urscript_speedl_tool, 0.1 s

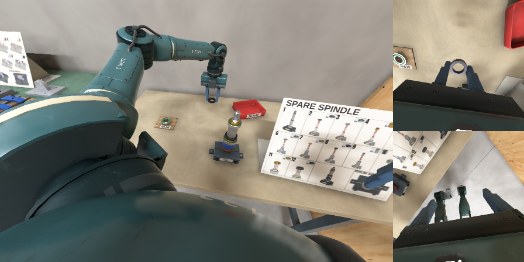R 365 235 56, 0 100 0, 69 0 -72, 110. L 78 362 575, 0 100 0, 96 0 -28, 38. Base. Head 46 46. Camera 510, 0 72 69, 100 0 0

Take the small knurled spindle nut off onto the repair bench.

speedl(in_tool([0.000, 0.000, 0.000, 0.00, 0.00, 0.00]), a=5) # right
rq_move(0) # right
speedl(in_tool([0.038, -0.014, 0.222, 0.04, 0.05, 0.48]), a=5) # left
rq_move(254) # left
set_base([0.000, 0.000, 0.00])
set_head([0.00, 0.00])
